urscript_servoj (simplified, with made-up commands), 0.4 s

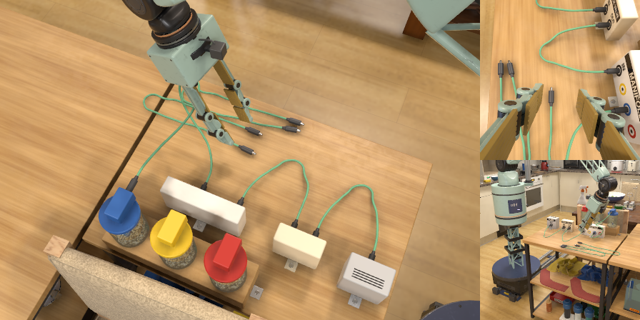R joints -15 67 68 1 73 -1, 822 216 875, -45 -11 -88, -26 97 1, 56. Torso joints 229. Base. Camera 381 518 1795, 36 -25 -90, -63 -78 -3
servoj([-0.2625, 1.1611, 1.1940, 0.0088, 1.2719, -0.0088])
rq_move(174)
set_torso([0.229])
set_base([0.000, 0.000, 0.0000])

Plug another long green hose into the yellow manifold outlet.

servoj([-0.2674, 1.1896, 1.2165, -0.0380, 1.1861, -0.0549])
set_base([0.000, 0.000, -0.0004])
